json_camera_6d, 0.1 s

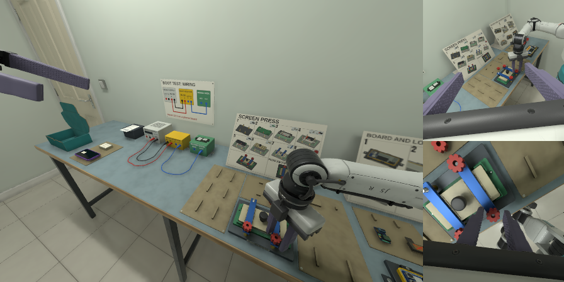R 190 280 410, 0 88 48, 39 44 -81, 40. L -268 -100 252, 89 22 39, 27 43 -86, 128. Base. Camera 504, 0 -88 -48
{"right": {"position": [0.190, 0.280, 0.410], "rotation": [0.923, -0.187, 0.337, 0.385, 0.441, -0.810], "gripper": 0.040}, "left": {"position": [-0.268, -0.100, 0.252], "rotation": [0.362, -0.874, -0.324, 0.269, 0.431, -0.861], "gripper": 0.128}, "base": [0.000, 0.000, 0.000]}

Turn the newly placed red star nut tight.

{"right": {"position": [0.190, 0.280, 0.410], "rotation": [0.924, -0.187, 0.334, 0.382, 0.441, -0.812], "gripper": 0.040}, "left": {"position": [-0.268, -0.100, 0.252], "rotation": [0.362, -0.874, -0.324, 0.269, 0.431, -0.861], "gripper": 0.128}, "base": [0.000, 0.000, 0.000]}
